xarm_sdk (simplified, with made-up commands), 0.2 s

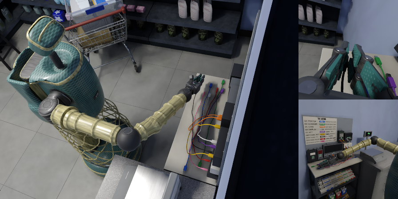R 778 352 78, 20 90 -38, 98 -22 0, 10. Base. Camera 1036 -681 1503, -31 46 -83, 92 35 -15
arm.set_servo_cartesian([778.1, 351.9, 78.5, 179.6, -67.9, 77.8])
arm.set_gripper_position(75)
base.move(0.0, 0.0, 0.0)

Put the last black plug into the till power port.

arm.set_servo_cartesian([789.7, 324.1, 103.3, 179.4, -65.4, 69.4])
arm.set_gripper_position(43)
base.move(-0.1, 0.0, 0.0)
